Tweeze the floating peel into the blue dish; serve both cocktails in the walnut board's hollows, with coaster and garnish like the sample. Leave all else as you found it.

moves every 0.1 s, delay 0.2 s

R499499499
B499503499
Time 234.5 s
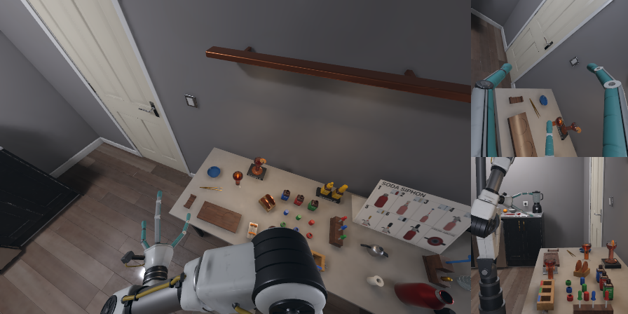C552 R434651303476529593587465534175t500404700i583548700m417548700e519575253

B497511496
R498500499 B494523493
B490535489
B487545486
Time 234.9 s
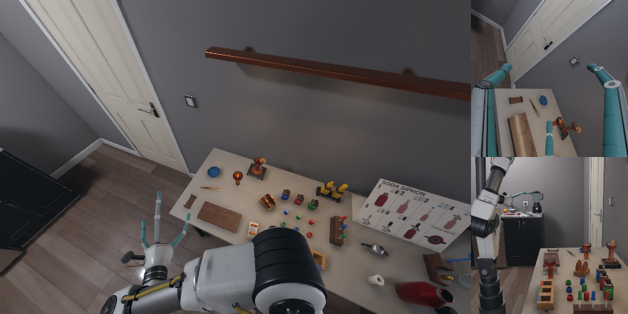C552 R432650304476529593587465534175t500404700i583548700m417548700e518575254

B485553483
B484559481
B483563479
B483564479
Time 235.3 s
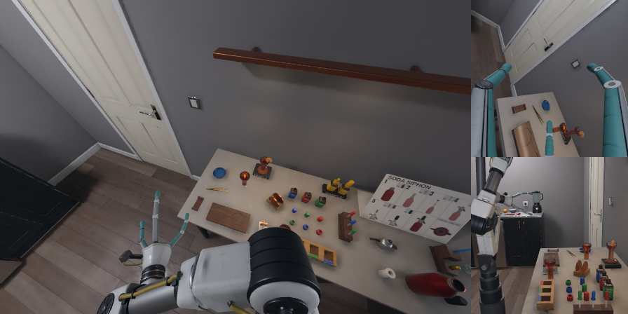C552 R431651304476529593587465534175t500404700i583548700m417548700e518576254

B483564479
B483561480
B484557481
B486551484
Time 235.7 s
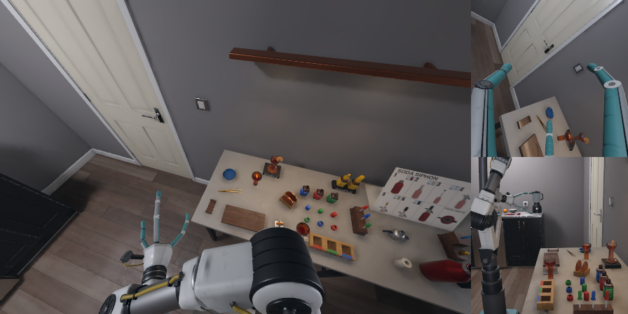C552 R432651304476529592587464534175t500404700i583548700m417548700e518575254

B488543486
B491532489
B494521493
B497510497
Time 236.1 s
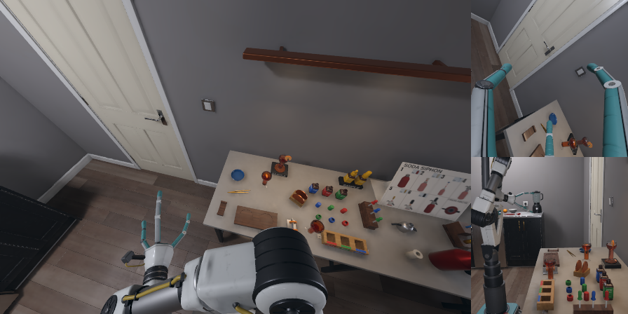C552 R435651303476530592587464534175t500404700i583548700m417548700e524575252

hold
hold
hold
hold
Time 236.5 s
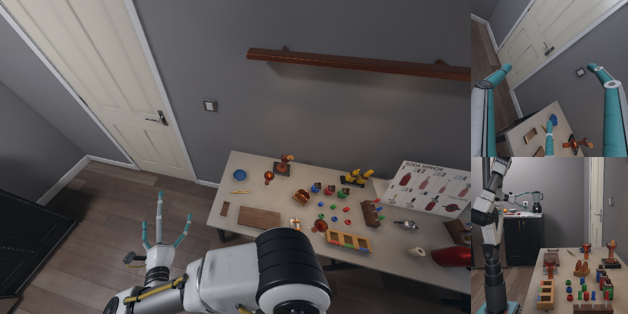C552 R436651303476529593587465534175t500404700i583548700m417548700e523574252

hold
hold
hold
hold
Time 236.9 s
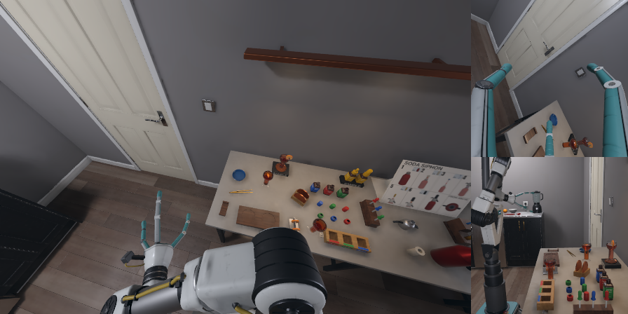C552 R433651303476529593587465534175t500404700i583548700m417548700e519575253

hold
R504503504497499498500t500504500i496498500m504498500e510505517
R509509510493497496500t500510500i492495500m509495500e522511533
R519518521487494492500t500512500i490494500m510494500e542516547
R528526531482491489500t500511500i490495500m509495500e559520552
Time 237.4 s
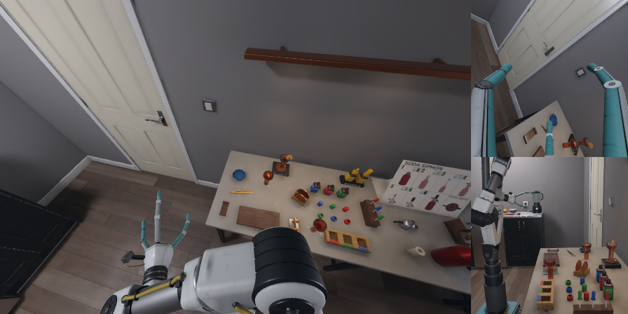C552 R434651304476530592587464534175t500405700i582547700m418547700e520575254

R535531538479489487500t500511500i490495500m509495500e571525553
R538535541478487486500t500511500i490495500m509495500
R539538543477486486500t500511500i491494500m509495500
R539540543478485486500t500511500i491494500m509494500
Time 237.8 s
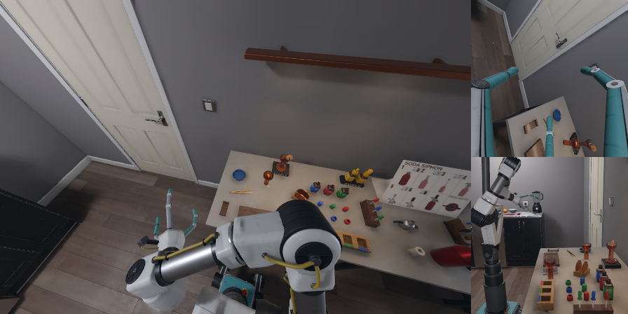C552 R441659311473547584580463547147t500420700i569540700m431540700e536581269

R539541544479484486500t500511500i491494500m510494500
R539541544480484486500t500511500i490495500m510494500
R538541544481483486500t500511500i490495500m510495500
R537542544482483486500t500511500i490494500m510495500
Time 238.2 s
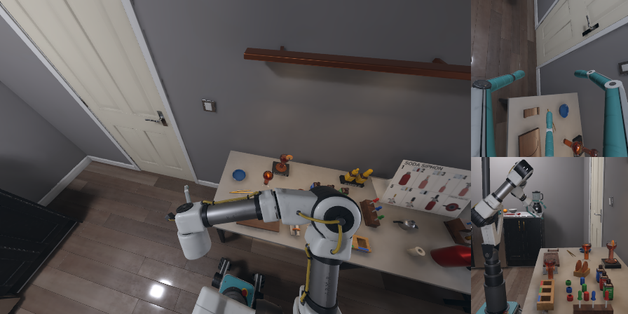C552 R453673324470570565565465567119t500435700i557533700m442533700e558594283

R536543544483483487500t500511500i490494500m510494500
R536544544484483487500t500512500i490494500m510494500
R536545544485482487500t500512500i490494500m510494500
R536545543486482487500t500512500i490494500m510494500
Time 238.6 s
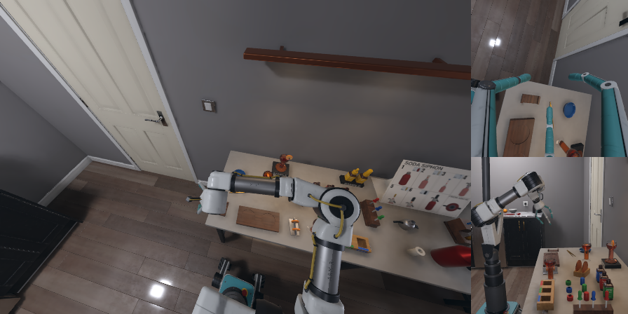C552 R465687337472586543547473584090t500449700i545526700m455526700e572611293

R535546543487482488500t500512500i489494500m511494500
R534546542488482488500t500512500i489494500m511494500
R534547541489482488500t500513500i489494500m511494500
R533548540490482488500t500513500i489494500m511494500
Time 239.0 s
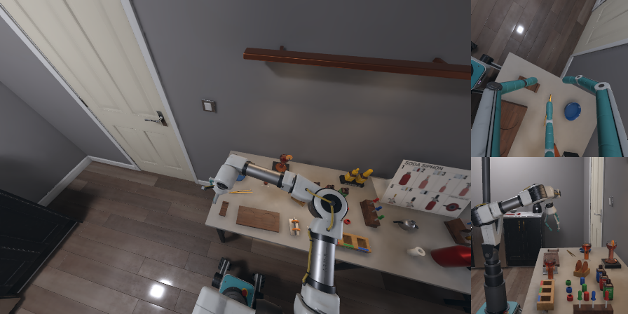C552 R476701348477594525529482594065t500463700i534519700m466520700e575628299

R530549537491483488500t500506500i490494500m510494500
R526547533492484488500t500505500i495497500m505497500
R520540525494486490500t500503499i497498499m503498499
R513530517496490493500t500509498i492495497m508495497
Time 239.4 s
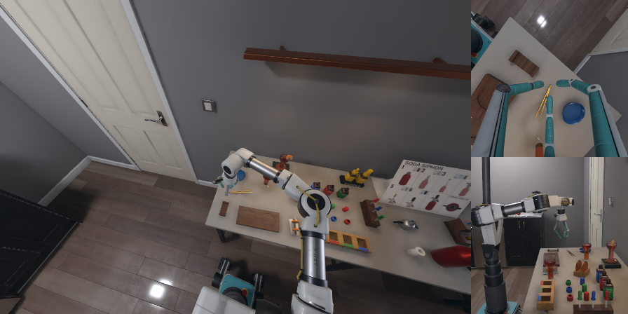C552 R489718361487599507506493600030t500480700i519511700m481511700e570640303

R507518509498494495500t500501500i499499500m501499500
Rt500498501
hold
Rt500498500
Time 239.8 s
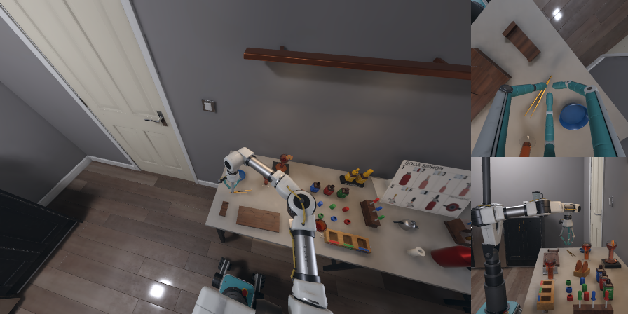C552 R496730367496600500493500600015t500486699i512507698m488507698e563648306

R500499499500500500500
hold
hold
hold
hold
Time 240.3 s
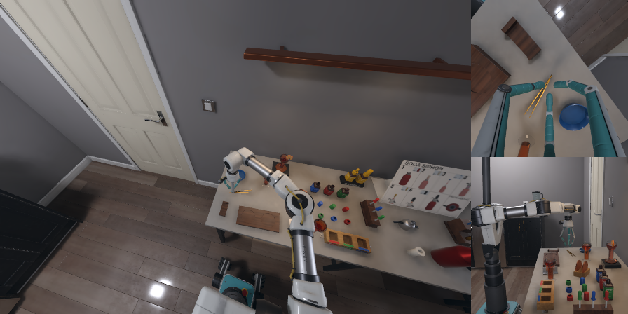C552 R496731368497600500492500600023t500482699i515509700m485509700e562648306

hold
R498499499
R497498499
hold
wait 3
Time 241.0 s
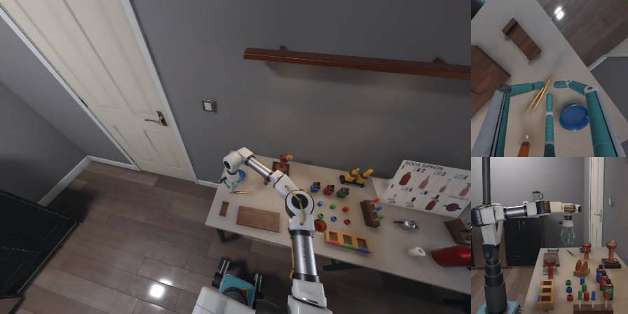C552 R496730367497600500492500600023t500482699i515509700m485509700e562648306

R499504500
R498510500
R498519499
R497526499500500499500
R497527499
R497524499
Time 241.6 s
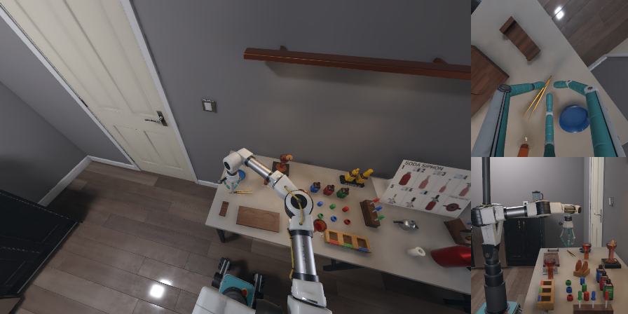C552 R496733368497600500492500600023t500482699i515509700m485509700e562649306

R498517500
R499511499
hold
hold
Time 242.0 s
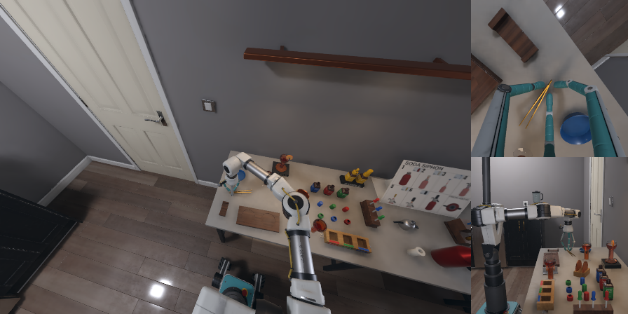C552 R495741368498600499492500600023t500482699i515509700m485509700e560654307

hold
Rt500505500i495498500m504498500
hold
Rt500505500i495497500
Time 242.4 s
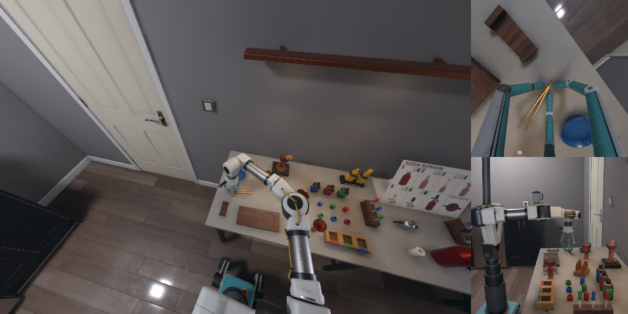C552 R495742368498600500492500600023t500482699i515509700m485509699e560655307

Rt500505500i496497500m504498500
Rt500505500i496497500m504498500
Rt500505500i495497500m504498500
Rt500501500i495497500m504498500
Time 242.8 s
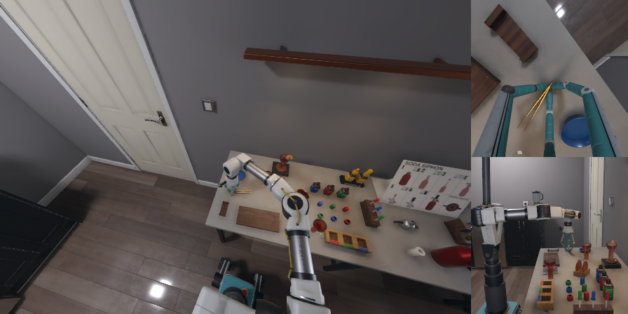C552 R495742368498600500492500600012t500488699i509506700m488507699e560655307

Rt500499500i495497500m504497500
Ri495496499m504497500
Ri499499499m504497500
Rt500503499i497498499m502499499
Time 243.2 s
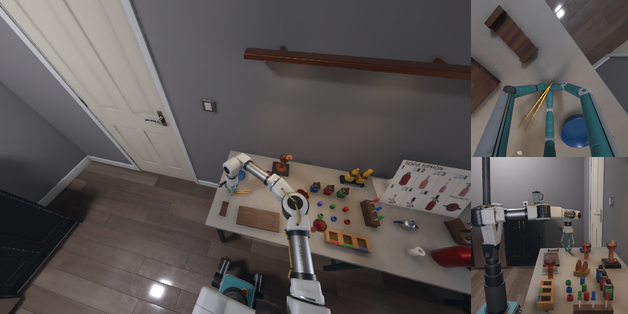C552 R495742368497600500492500600005t500489700i505504700m493505700e560655307

Rt500512495i486492493m512492494
Rt500521491i475485487m522486488
Rt500525489i469482482m530482483
hold
hold
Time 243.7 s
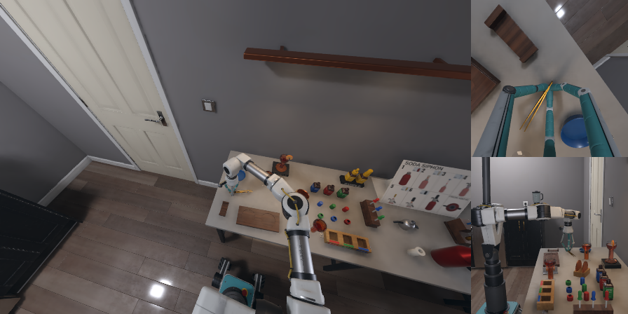C552 R495742368498600500492500600000t500491698i504503699m495503699e561655307

Rm528483484
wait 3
R499493499501501500500
R501485499502502500500e504488499
R506471499506508500500
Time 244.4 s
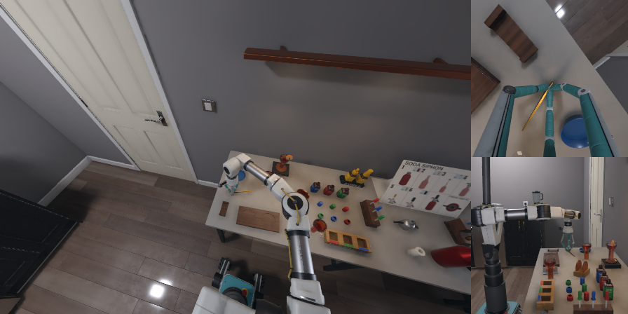C552 R495742368498600499492500600000t500492698i503503699m496503699e560655307

R512458498511514501500
R522448497516522503500
R532442496521529506500
R540440496524533509500
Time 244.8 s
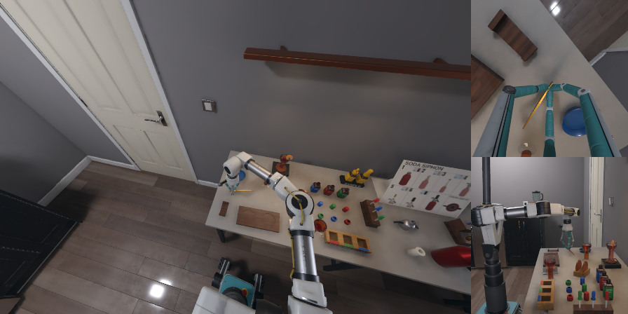C552 R497736368498600505499495600000t500492698i503503699m496503699e565648305

R544440497525534512500
R546442497525534514500
R547444498525533517500
R548446499525532519500e555468452
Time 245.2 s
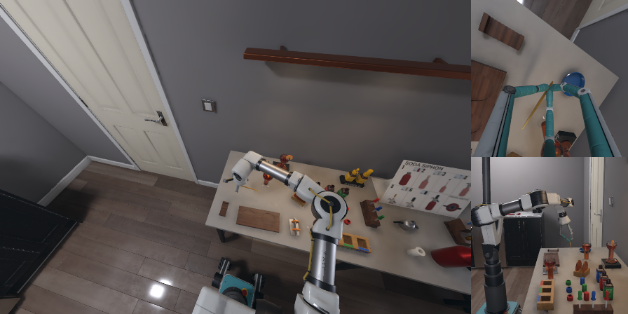C552 R508717369496595531532472590000t500492698i503503699m496503699e584632297

R549447500525531522500
R549448501525529524500
R550449502525528526500
R551450503525526528500
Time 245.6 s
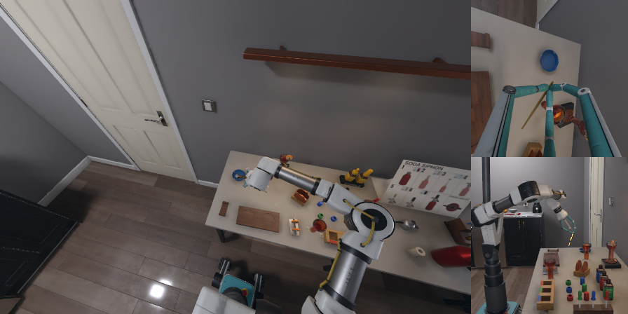C552 R524699371494581558567460563000t500492698i503503699m496503699e601620282

R552452505525524530500
R551457508524521530500
R549464511523518530500
R539474513519513525500
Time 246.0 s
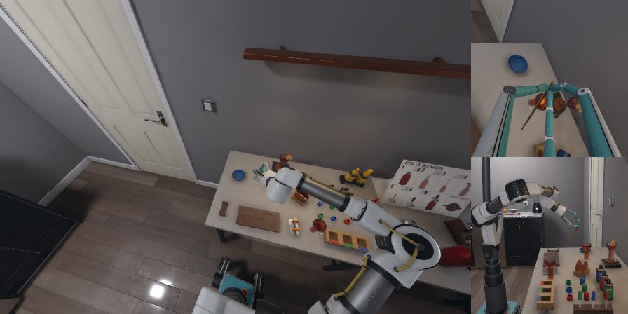C552 R538683373494563577589469533000t500492698i503503699m496503699e617621266

R529484512515509519500
R515491508509505511500
hold
hold
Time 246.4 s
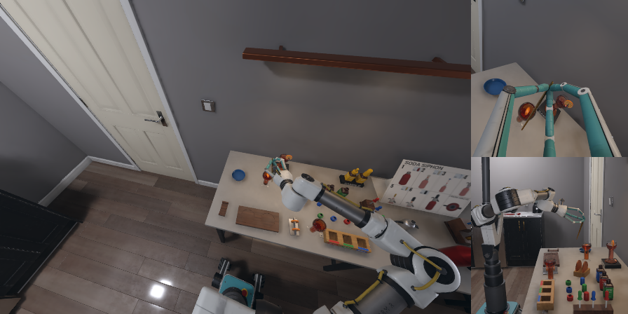C552 R553671378493539592599496509000t500492698i503503699m496503699e627631256

hold
R499500499501500500500
hold
R499499499
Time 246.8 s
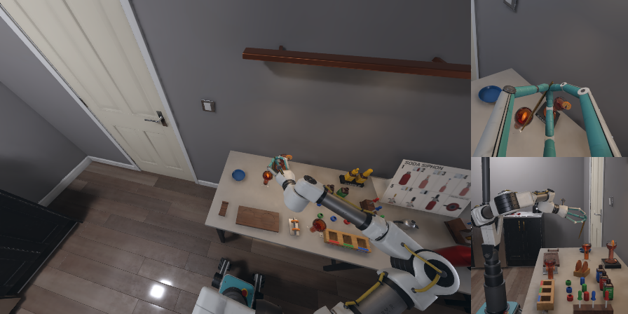C552 R556669380494535594600500507000t500492698i503503699m496503699e628633256

hold
hold
hold
hold
R498501503t500517493i478486488m521487489e499498501
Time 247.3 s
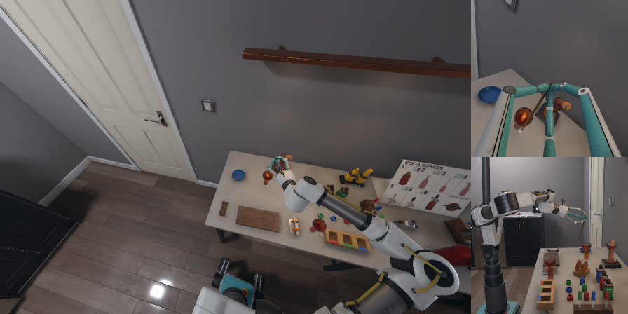C552 R556670380493534594600500507000t500492698i503503699m496503699e628634255

R497504507t500512496i483489492m516491493
R496508514t500509497i487492494m512493495
R496511519t500507498i490493495m509494496
R497511519t500506499i492495497m507495497
R496509515t500505499i493495498m506496498
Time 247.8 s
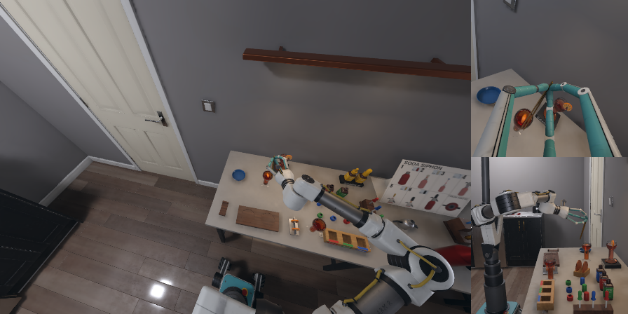C552 R556672383493534594600500507000t500491698i504503699m495503699e628634258

R497504509t500505499i494496498m505497498
Rt500504499i495496498m504497498
Ri495497498
Rt500504499i496497498m503498499
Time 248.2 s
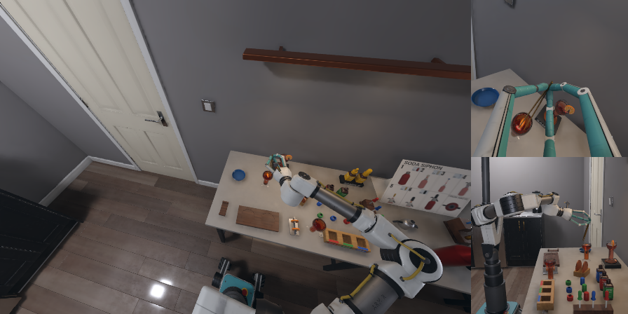C552 R555675388493534594600500507002t500490699i504503700m495504699e626636262

R498499499
hold
Rt500503499
hold
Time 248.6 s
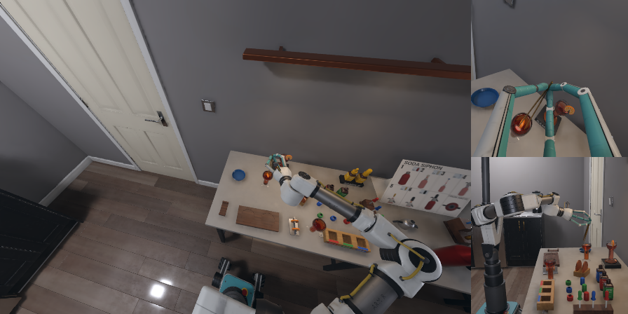C552 R555675388493534594600500507002t500490700i504503700m494504700e626636262

Ri497497499m503498499
hold
hold
R498500501i497497498
R498503502
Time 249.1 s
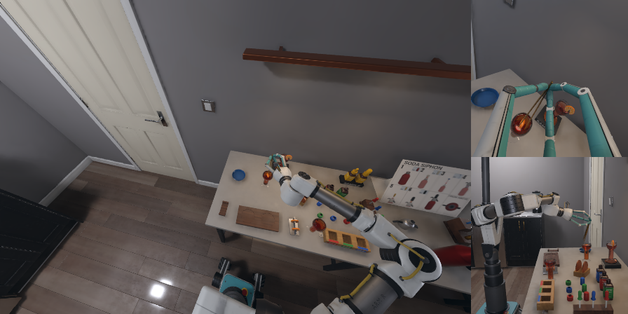C552 R555675388493534594600500507003t500490700i504503700m494504700e626636262

R498508504499500500500
R499512505499499500500
R499515505
R499516503
